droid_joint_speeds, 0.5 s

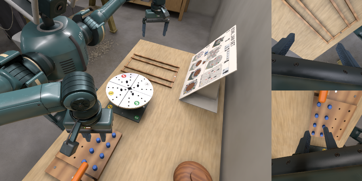R joints 140 54 -123 101 -61 94 -74, 422 -288 182, 0 1 -100, -91 -42 -1, 34. L joints 149 65 -125 105 -63 104 158, 380 349 204, 0 1 -100, -84 -54 -1, 106. Torso joints 257. Base. Camera 592 -429 617, -24 62 -75, 91 41 5

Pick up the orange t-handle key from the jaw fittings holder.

[0.06, 0.35, -0.12, -0.19, -0.24, 0.18, 0.29, 0.69, 0.00, 0.00, 0.00, 0.00, 0.00, 0.00, 0.00, 0.03, 0.000, 0.000, 0.000, 0.000]
